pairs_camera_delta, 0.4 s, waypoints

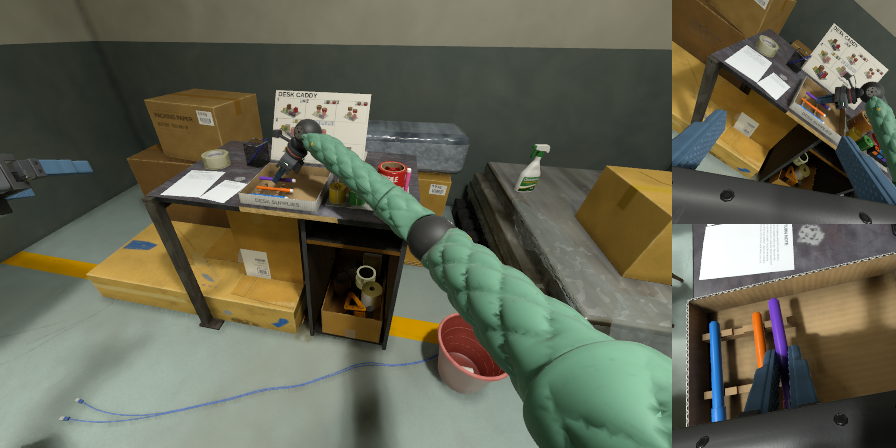R -211 -162 961, -60 58 56, 19 -58 79, 11. L -457 -70 433, 8 -24 97, 95 -29 -14, 110. Base. Camera 487, 0 -81 -59

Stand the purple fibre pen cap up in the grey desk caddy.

R: position x=+44 y=-23 z=-39 rotation rx=+7.6 ry=-1.0 rz=-14.4 grip=-11 | L: position x=+0 y=+0 z=+0 rotation rx=+0.0 ry=+0.0 rz=+0.1
